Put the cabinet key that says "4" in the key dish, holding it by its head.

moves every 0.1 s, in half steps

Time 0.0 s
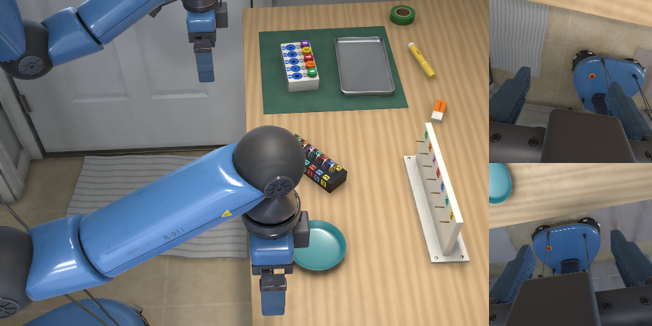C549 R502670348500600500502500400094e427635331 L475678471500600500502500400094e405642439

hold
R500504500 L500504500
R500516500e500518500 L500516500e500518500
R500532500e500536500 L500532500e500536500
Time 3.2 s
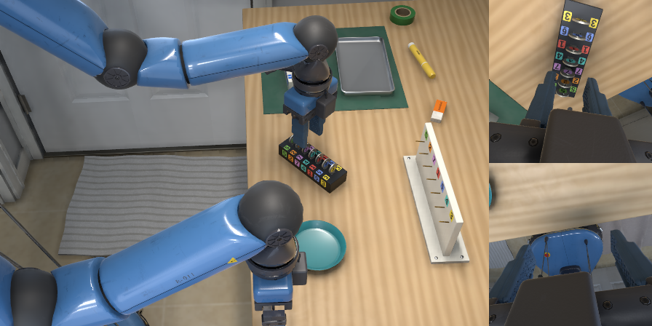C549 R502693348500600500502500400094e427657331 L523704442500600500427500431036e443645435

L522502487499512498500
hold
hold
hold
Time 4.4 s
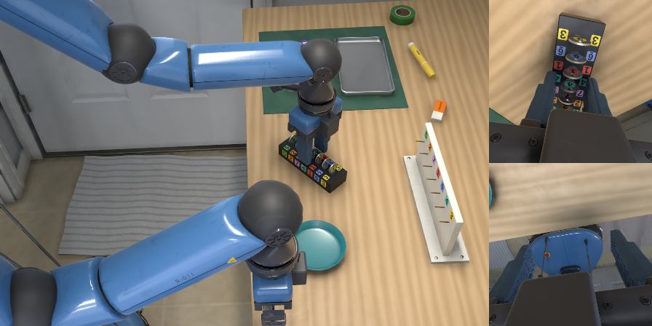C549 R502693348500600500502500400094e427657331 L525714440500600500425500434036e446642434

L500504500
hold
hold
hold
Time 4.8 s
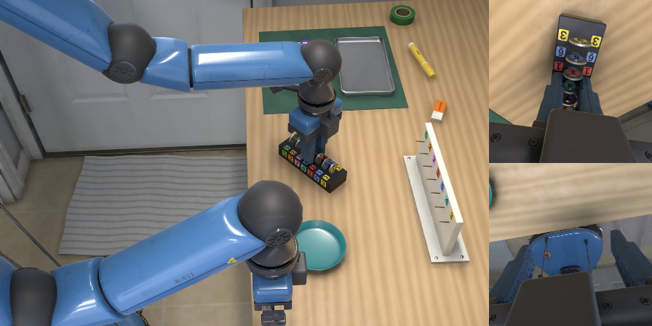C549 R502693348500600500502500400094e427657331 L525714440500600500425500434021e446642434

hold
hold
L500488500
L500472500
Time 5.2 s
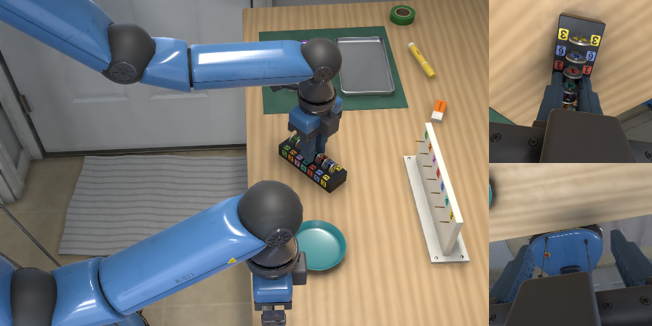C549 R502693348500600500502500400094e427657331 L525712440500600500425500434021e446642434

L500452500
L497440499
L497442499
L500452500
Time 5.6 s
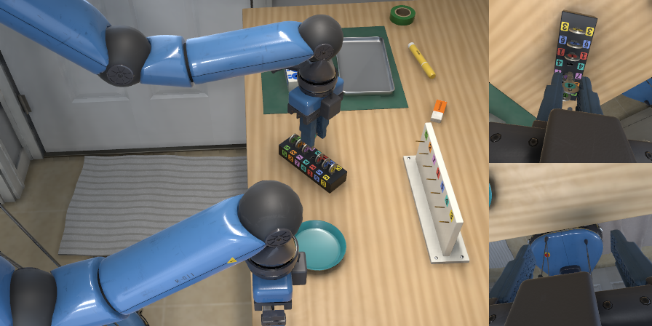C549 R502693348500600500502500400094e427657331 L524700440500600500425500434021e445643434

L500472500
hold
hold
L500500472494500494500
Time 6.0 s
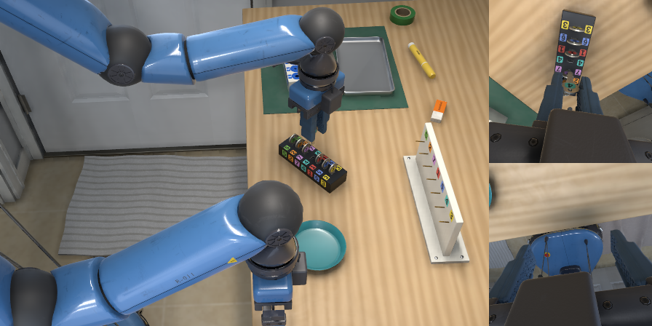C549 R502693348500600500502500400094e427657331 L525698440500600499425500434021e445643434

L500498442487500487500
L498500415482500483500
L498502396477500481500
L496510390475500478500
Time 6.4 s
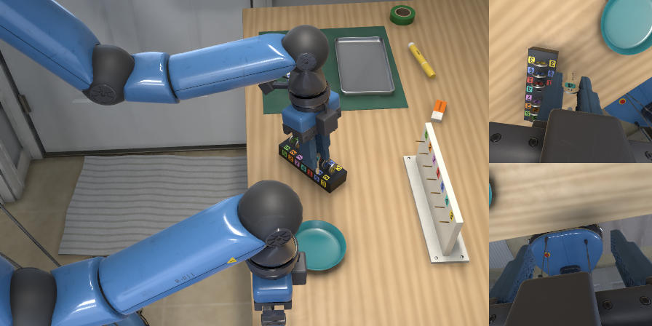C549 R502693348500600500502500400094e427657331 L524699420514598485425500434021e438649430

L497516392475500478500
L499524395475500478500
L500534400475500478500
L499546417476500480500
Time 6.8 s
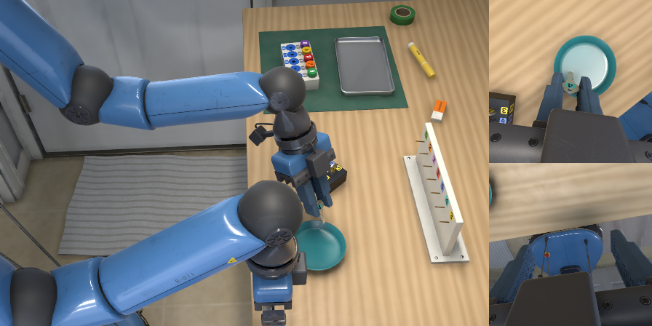C549 R502693348500600500502500400094e427657331 L524704400527591470425500433021e429655425

L499552437477500481500
L499550461482500485500
L500544481488500488500
L496538500493500492500
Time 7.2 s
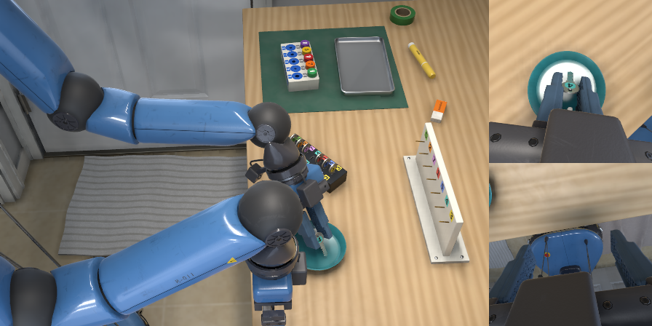C549 R502693348500600500502500400094e427657331 L524715390537582457425500434021e423658424

L490528511
L488520512
L492512507
hold
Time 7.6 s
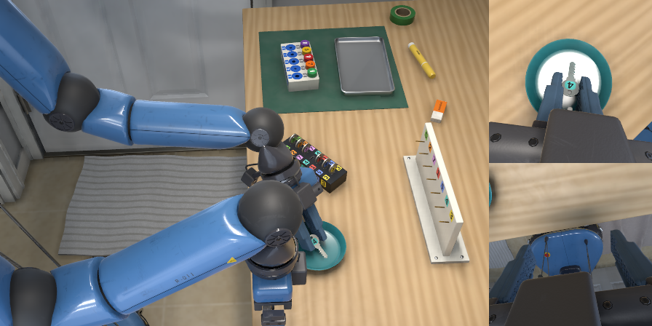C549 R502693348500600500502500400094e427657331 L522719392538582457425500434021e421659425

L500502500
L500500500
hold
L500500500500500500521
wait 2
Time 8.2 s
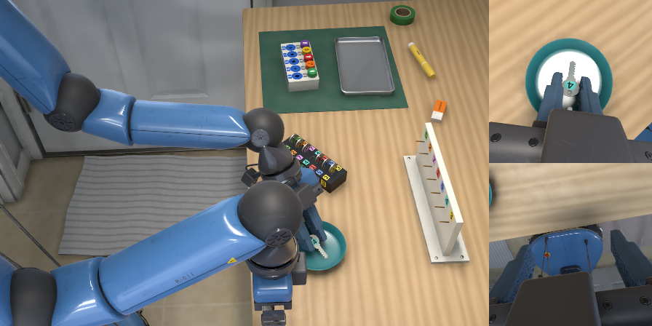C549 R502693348500600500502500400094e427657331 L522719392538582457425500434021e421659425

hold
L500498500
hold
L500494500
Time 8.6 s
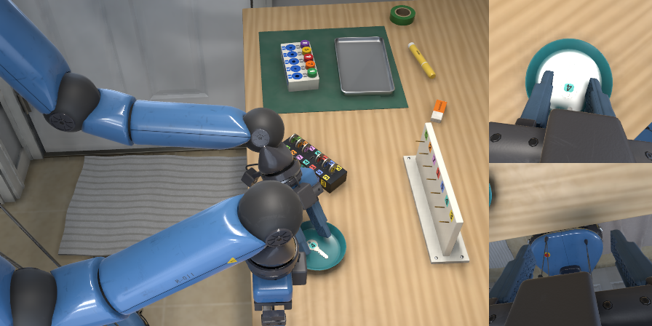C549 R502693348500600500502500400094e427657331 L522719392538582457425500434042e421659425

L497474502
L494448506
L492420510
L488402512
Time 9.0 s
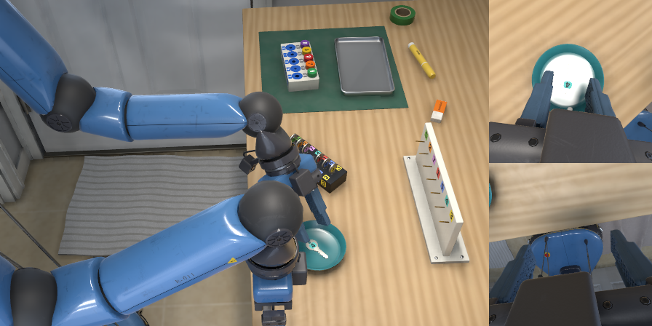C549 R502693348500600500502500400094e427657331 L521708393538582457425500433042e419660426

L488400512
L492412510
L496446505
hold
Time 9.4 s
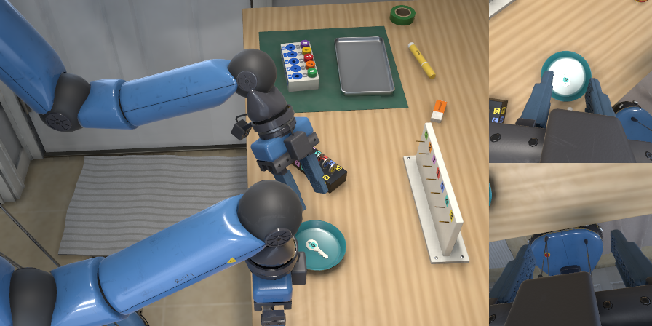C549 R502693348500600500502500400094e427657331 L519691395538582457425500433042e419660426

hold
L500500500
hold
hold
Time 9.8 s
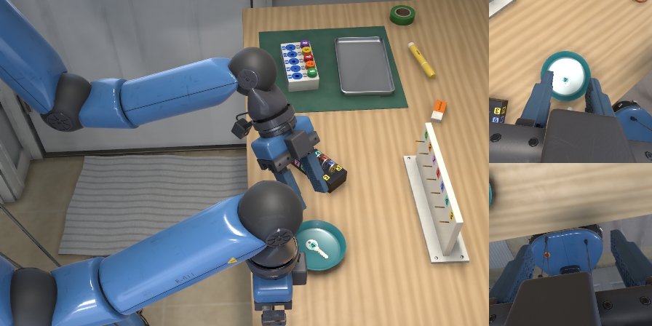C549 R502693348500600500502500400094e427657331 L519690395538582457425500433042e419660426

hold
hold
hold
hold
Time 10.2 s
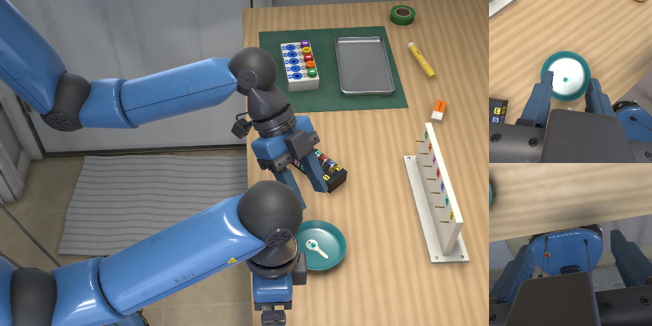C549 R502693348500600500502500400094e427657331 L519690395538582457425500434042e419660426

hold
hold
hold
hold
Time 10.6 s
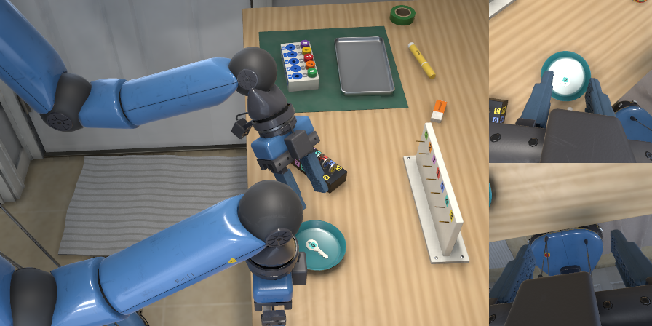C549 R502693348500600500502500400094e427657331 L519690395538582457425500434042e419660426

done
